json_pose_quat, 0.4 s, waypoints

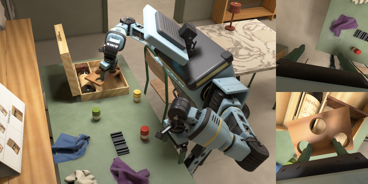R 399 -368 146, 12 -19 -97, -87 -49 -1, 66. L 400 381 284, 0 0 -100, 0 -100 0, 110. Base. Camera 888 1020 1192, -35 -70 -62, -90 43 3
{"right": {"position": [0.399, -0.368, 0.146], "rotation": [0.054, 0.856, -0.504, 0.102], "gripper": 0.066}, "left": {"position": [0.400, 0.381, 0.284], "rotation": [0.002, 1.000, 0.000, 0.001], "gripper": 0.110}, "base": [0.000, 0.000, 0.000]}

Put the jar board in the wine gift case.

{"right": {"position": [0.356, -0.503, 0.134], "rotation": [0.079, 0.717, -0.688, 0.084], "gripper": 0.056}}
